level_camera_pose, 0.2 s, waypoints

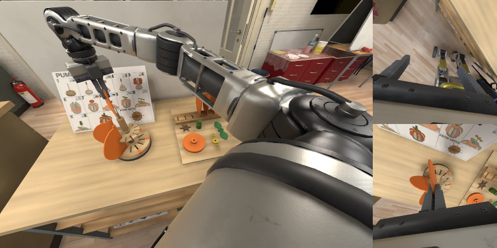R -304 251 405, 0 100 0, 72 0 69, 3. L -345 201 -105, 0 100 0, 67 0 74, 110. Base. Head -48 45. Camera 503, 0 71 71, 100 0 0
R424563351500600500572500569003 L414550224500600500567500574110 B500500500 E500500

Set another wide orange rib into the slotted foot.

R424564351500600500572500569000 E504499
